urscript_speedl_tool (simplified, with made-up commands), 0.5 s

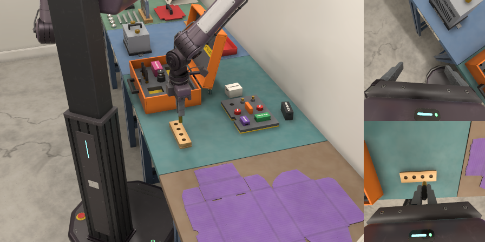R -32 888 1356, 0 100 0, 31 0 -95, 12. L -474 847 1943, 14 94 31, 91 0 -42, 110. Base. Camera 1817, -2 57 82, 100 3 0

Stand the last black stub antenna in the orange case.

right: speedl(in_tool([-0.009, -0.213, -0.051, 0.00, 0.00, 0.00]), a=5)
right: rq_move(254)
left: speedl(in_tool([0.001, 0.000, 0.001, 0.00, 0.00, 0.00]), a=5)
left: rq_move(0)
set_base([0.000, 0.000, 0.000])
